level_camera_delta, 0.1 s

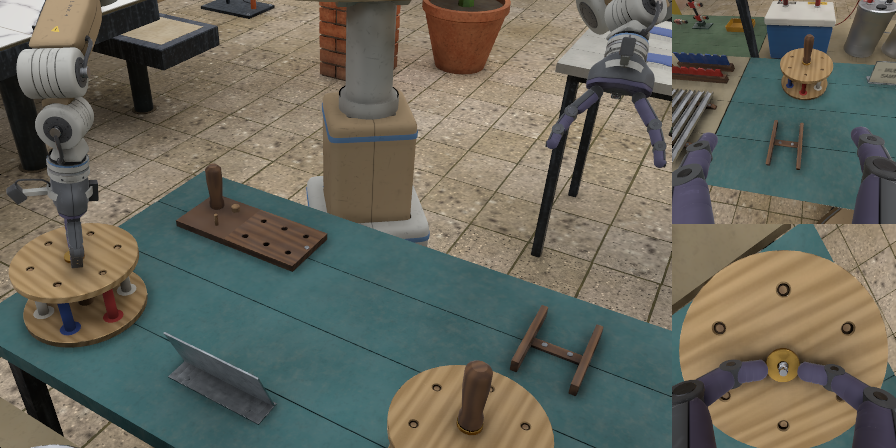R -421 669 882, -13 99 -7, -40 1 92, 25, tips 0 -22 130, 0 20 131. L 391 468 875, -29 62 -73, -93 0 37, 126, tips 0 74 146, 0 -74 147. Base. Camera 776, 0 57 82, 100 0 0

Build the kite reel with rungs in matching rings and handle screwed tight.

R500487500500500500504t500497500i500503500 L500500500t500501500i500500500 B500500500
